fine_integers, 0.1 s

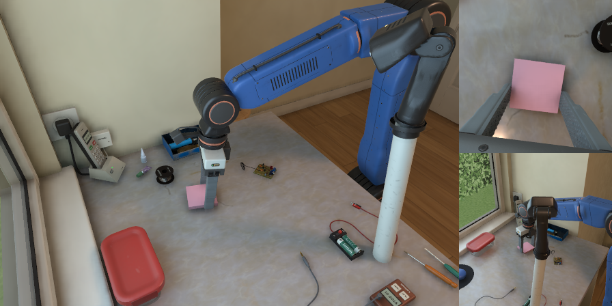R 371 496 773, 4 10 -99, 95 -31 0, 75. Camera -206 752 1418, 68 -38 -63, -48 -88 1
37092,49643,77332,-24941,-18083,-1323,7529

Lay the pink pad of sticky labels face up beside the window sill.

37121,49595,78970,-24944,-18091,-1331,7176
